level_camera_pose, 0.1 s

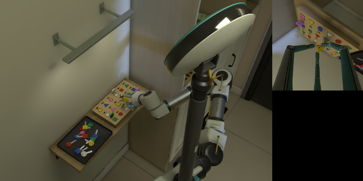R -15 1395 1195, -42 68 60, -68 20 -70, 31, tips 0 -19 198, 21 11 199, -21 10 200. Base. Camera 1514, 2 74 67, 100 -3 0
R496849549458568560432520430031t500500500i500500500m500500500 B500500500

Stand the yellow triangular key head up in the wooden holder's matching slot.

R500849557450559564473559424016i496499499m504499499
